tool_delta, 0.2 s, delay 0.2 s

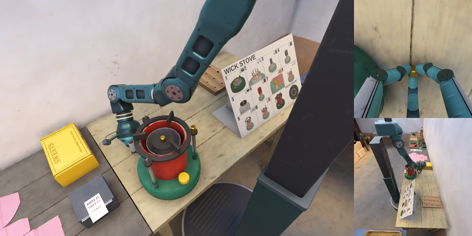R -232 685 503, 0 100 0, -20 0 98, 11, tips 0 -13 153, 12 7 154, -12 7 153. Base. Camera 707, -6 72 69, 100 9 0

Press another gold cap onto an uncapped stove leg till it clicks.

R508485446501500507544t500540466i453473442m547473444 B500500500
